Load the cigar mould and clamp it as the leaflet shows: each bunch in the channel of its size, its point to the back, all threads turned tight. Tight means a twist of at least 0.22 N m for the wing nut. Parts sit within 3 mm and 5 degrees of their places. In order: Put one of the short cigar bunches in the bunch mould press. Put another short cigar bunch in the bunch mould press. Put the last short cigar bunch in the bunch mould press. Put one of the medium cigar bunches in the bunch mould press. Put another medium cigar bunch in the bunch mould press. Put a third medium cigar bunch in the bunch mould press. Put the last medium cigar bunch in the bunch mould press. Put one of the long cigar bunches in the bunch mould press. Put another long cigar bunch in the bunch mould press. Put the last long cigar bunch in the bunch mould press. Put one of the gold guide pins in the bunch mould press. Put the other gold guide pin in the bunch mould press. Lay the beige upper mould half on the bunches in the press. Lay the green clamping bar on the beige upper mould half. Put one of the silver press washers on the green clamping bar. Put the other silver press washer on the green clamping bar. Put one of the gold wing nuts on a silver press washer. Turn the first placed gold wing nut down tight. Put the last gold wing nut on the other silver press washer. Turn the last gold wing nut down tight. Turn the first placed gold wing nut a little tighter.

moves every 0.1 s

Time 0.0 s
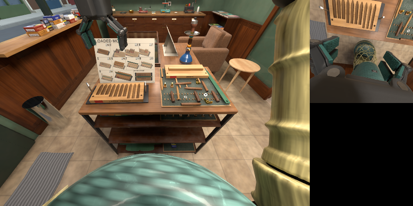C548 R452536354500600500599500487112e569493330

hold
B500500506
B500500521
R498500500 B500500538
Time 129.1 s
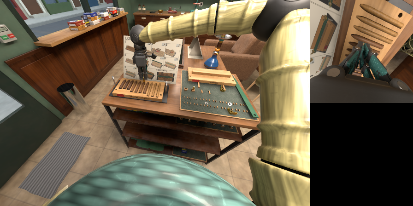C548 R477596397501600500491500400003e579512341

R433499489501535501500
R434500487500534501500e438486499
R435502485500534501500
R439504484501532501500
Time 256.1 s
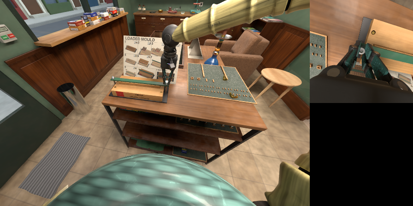C548 R514594384500600500402500521015e601490315

R500501500
R499503500500499500500
R499504500
R500505500
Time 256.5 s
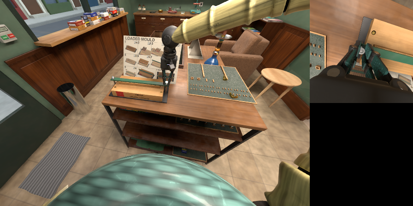C548 R514595384500600500402500520015e600490316

R500505500
R500505500
R499504500
hold
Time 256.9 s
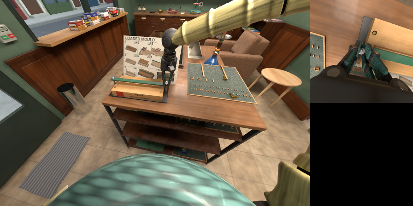C548 R514597384500600500402500520015e600491317

R500501500
hold
hold
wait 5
R500500500500500500511
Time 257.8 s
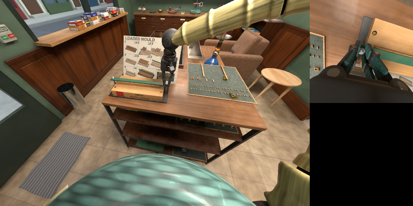C548 R514597384500600500402500520015e600491317

hold
hold
hold
R499500500
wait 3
R500497500
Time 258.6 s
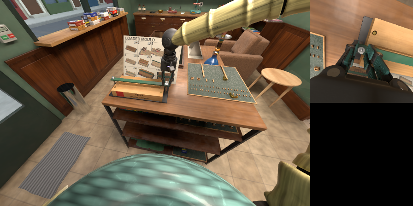C548 R514597384500600500402500520026e600491317

R500493500
R502487501
R505482502
R515485505
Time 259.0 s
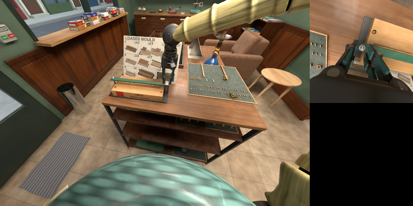C548 R515592385500600500402500520026e602490315

R527491509
R541497515
R551499519500501499518
R557502520
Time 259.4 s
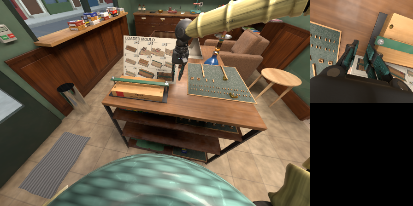C548 R531590391500600500402500520027e612493311

R559505520
R560509521
R561513522
R560516522
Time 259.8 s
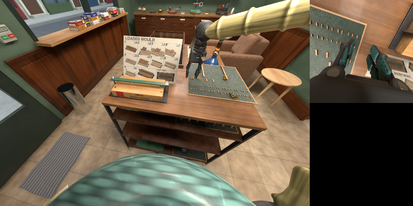C548 R558593400500600500402500521044e625501307

R560519521
R560521521
R560521521
R558519521
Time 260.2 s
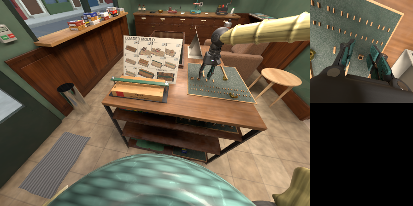C548 R581601408500600500402500521044e635510306

R555516520500501499500
R544512516
R533508512
R519504507
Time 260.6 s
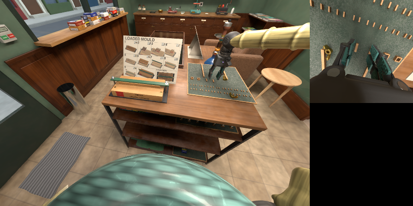C548 R605608416500600499402500521044e639518306

R509501504
hold
hold
hold
hold
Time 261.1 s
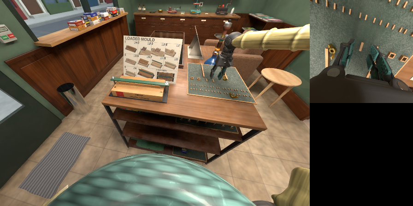C548 R607608418500600500402500521044e640518307

hold
R499499500
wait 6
R499505500500500500478
R499511500
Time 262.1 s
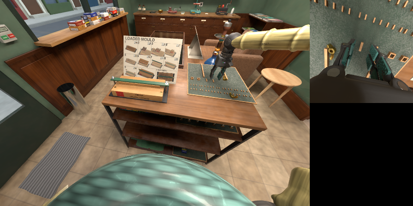C548 R607610418500600500402500521034e640519307

R500516500
R500516500500499500500
R500512499
R500507500
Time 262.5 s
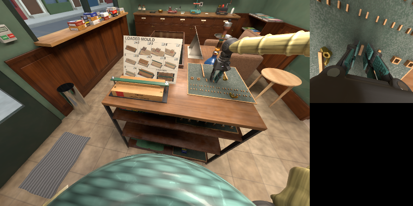C548 R607616418500600500402500521022e640521308

hold
R499500500
R499499499500500500478
hold
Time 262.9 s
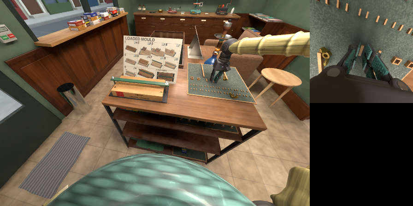C548 R607616418500600500402500521017e640522308

hold
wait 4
R499499499
R499498497
R498497494
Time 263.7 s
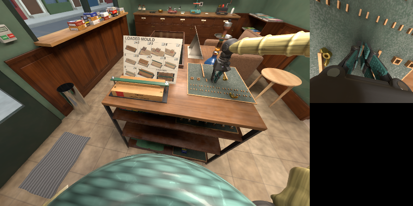C548 R607616417500600500402500521008e640521308

R496496489
R495496485
R494495481
R493495478
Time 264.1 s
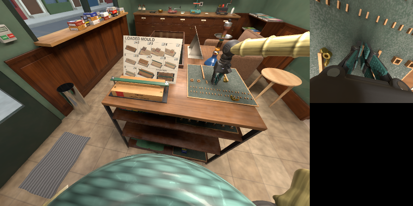C548 R605616410500600500402500520008e643520303

R492495477
R492496477
R491496477501500500500
R490496478
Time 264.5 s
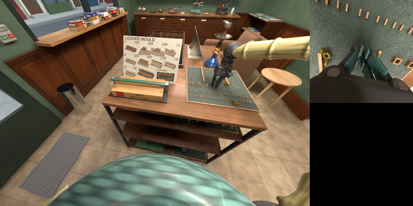C548 R602616400500600500402500520008e646518297

R488496480500500500500
R485496482
R484496483
R483496484
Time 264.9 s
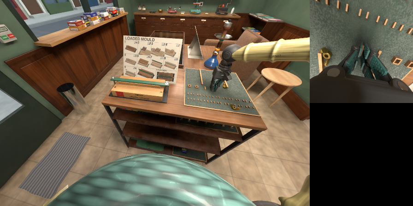C548 R596616392500600500402500521008e648516293

R483496485500499500500
R483497485
R485498487
R488498490
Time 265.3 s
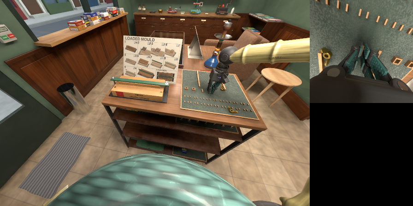C548 R590616387500600500402500520008e647513291

R492499493
R495500496
hold
R499501499
hold
R499501499
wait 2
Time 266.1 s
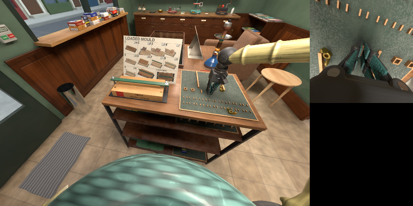C548 R588616385500600501402500520008e647513291

R499500500500500500500
hold
hold
hold
R499500500500500500518
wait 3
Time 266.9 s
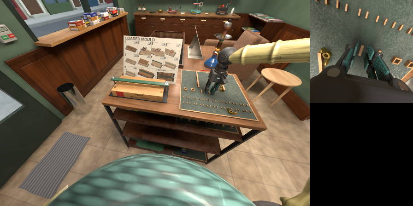C548 R588616385500600501402500520026e647513291

hold
hold
R500499500
hold
R501499500
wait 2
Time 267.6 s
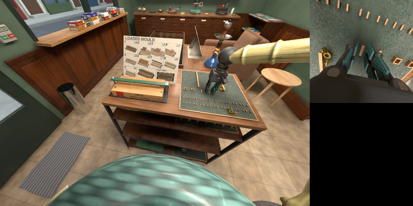C548 R588616385500600501402500520026e647513291

hold
R500496499
R501491499500499500500
R508482501500498500500
R517474504499496500514
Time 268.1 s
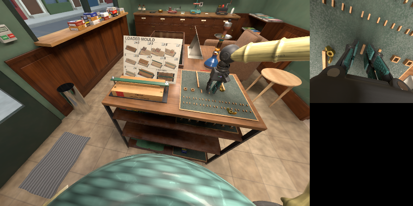C548 R590612385500600501402500518026e648512289

R530475508499493500500
R539482510500491500500
R540491510500490500500
R535497508499491500500
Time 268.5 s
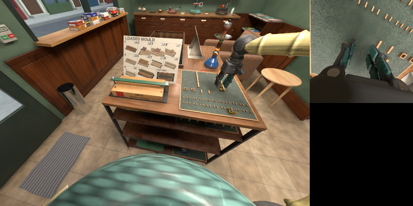C548 R603604388500600500400500508040e653515283

R522500506499495499500
R511500503500498499500
R503499501
hold
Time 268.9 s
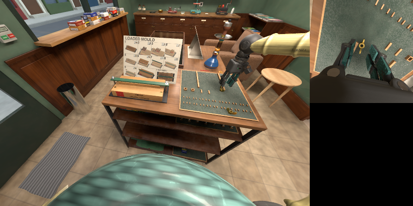C548 R612604391500600499400500501040e655517283

hold
hold
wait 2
R498500500500499500500
hold
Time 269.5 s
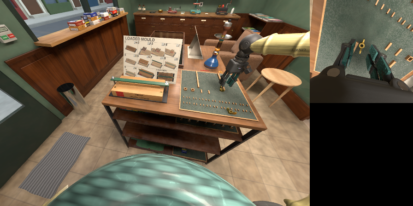C548 R612604391500600500400500501040e654517283

hold
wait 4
R499504500500500500478
R499509500
R499515500500499499500
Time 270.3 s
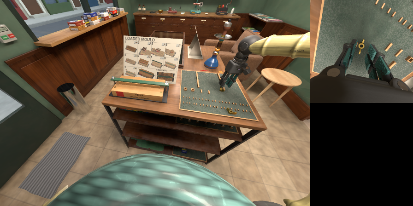C548 R611606391500600500400500500024e654517283

R499519500
R499516500
R499510500
R499504499
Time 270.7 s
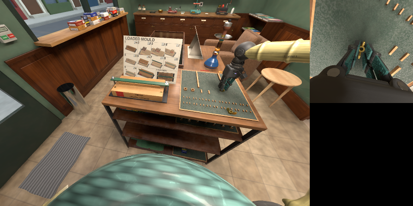C548 R611612391501600500400501499018e654519285

hold
hold
R500500500500500500482
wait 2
R499499500
hold
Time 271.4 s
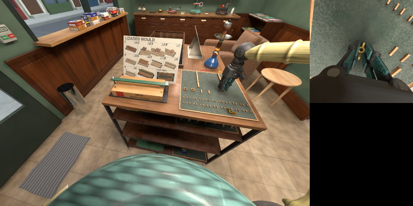C548 R611613391501600500400501499018e654519285

hold
hold
hold
hold
hold
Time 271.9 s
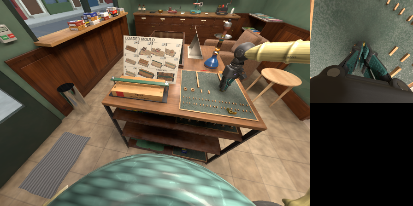C548 R611613391501600500400501499004e654519285

R499496500
R498490500500498500500
R493477500500494500500
R485464500500488500500
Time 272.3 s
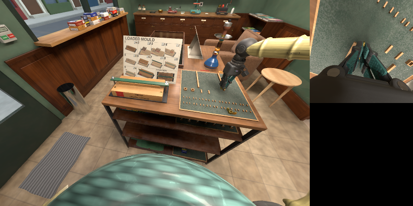C548 R609606391500600500400500492004e654518284

R471455500500476500500
R459454500500466500500
R450462500500458500500
R444476500499453500500
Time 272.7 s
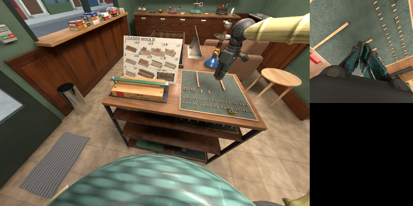C548 R591588391501600501419501441004e649512286

R441489501499451500500
R441497501499451500500
R442500500500450501500
R442500501500450501500
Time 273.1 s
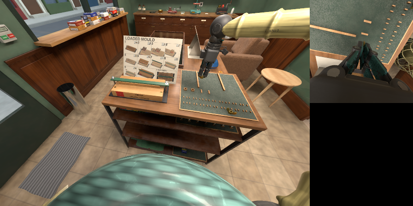C548 R565587391501600501482501402004e641510298

R441500501500450501500
R440500500499450501500
R441500500500451500500
R442500500500451500500
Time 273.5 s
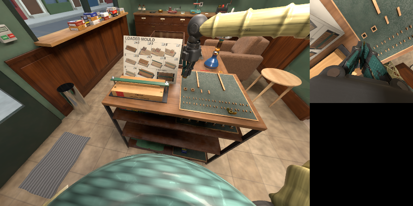C548 R539586391501600501555500416004e630512312

R443501500500452501500
R446501500499454501500
R456500500500462500500
R467499501500471500500
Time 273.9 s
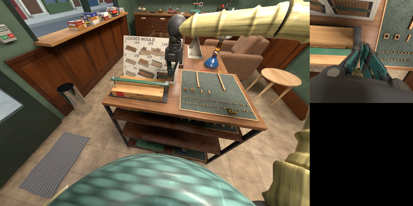C548 R518587391501600500594499465004e618515324

R480500500500482501500
R491500500500492501500
hold
R499500500
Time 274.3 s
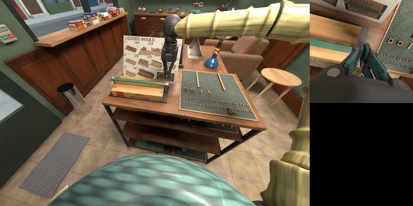C548 R514587391500600500597500477004e615516327

R499500500500500500500
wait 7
R500500500
hold
hold
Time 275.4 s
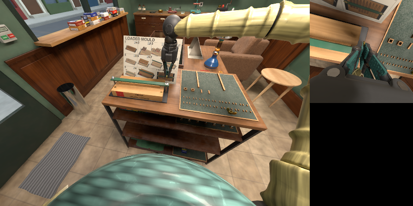C548 R514587391500600500597500477004e615516327

R500500495
R499501490
R498502485
R498503483
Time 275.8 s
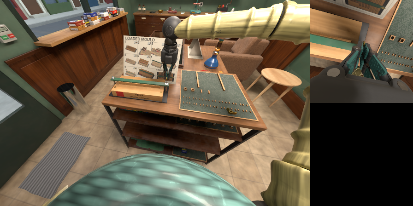C548 R514588387500600500597500477004e616516326

R499503487500499499500
R500502493
R499501497500500500500
hold
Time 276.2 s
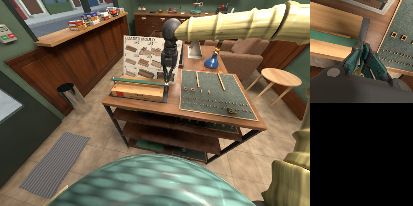C548 R514589384500600500597500477004e617515325

hold
hold
R500500501
R500501501499501500500
R499504500
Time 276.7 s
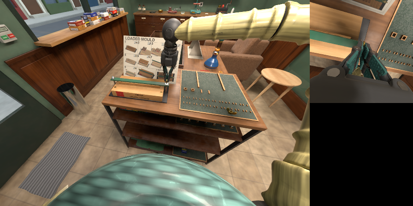C548 R514589384500600500597500477004e617515325

R499505499500500500500
R500505499
R500505500
R500506500
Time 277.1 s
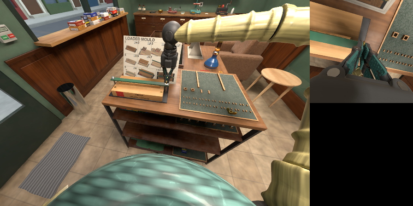C548 R513591384500600500597500477004e617516326

R499506500
R500500500
hold
hold
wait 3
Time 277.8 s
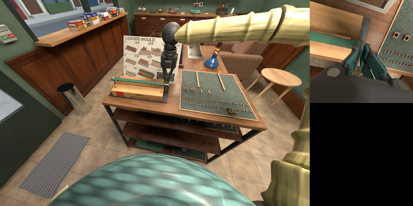C548 R513592384500600500597500477004e617517326

R500500500500522500500
R500500500500544500500
R500500500500551500500
R500500500500552500500
